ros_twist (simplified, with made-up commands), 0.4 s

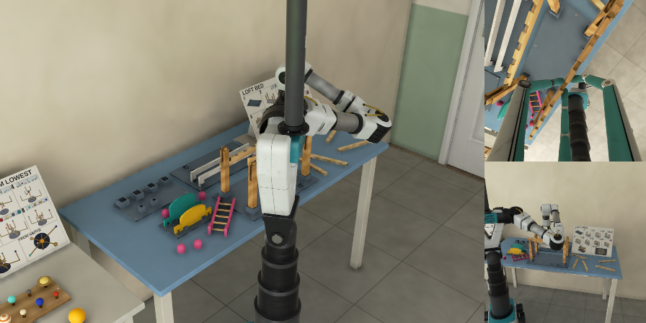R 86 -461 234, 5 -4 -100, -88 48 -6, 16, tips 0 -8 199, 15 8 198, -16 8 198. Base. Camera -231 1393 1296, 21 -83 -52, -97 -25 0

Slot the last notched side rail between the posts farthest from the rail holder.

twist: {linear: {x: 0.004, y: 0.000, z: -0.012}, angular: {x: 0.00, y: 0.00, z: -0.02}}
gripper: {position: 0.000}
thumb: {thumb_x: 0.000, thumb_y: 0.000, thumb_z: 0.000}
index: {index_x: 0.000, index_y: 0.000, index_z: 0.000}
middle: {middle_x: 0.000, middle_y: 0.000, middle_z: 0.000}
cmd_vel: {linear: {x: 0.000, y: 0.000}, angular: {z: 0.000}}
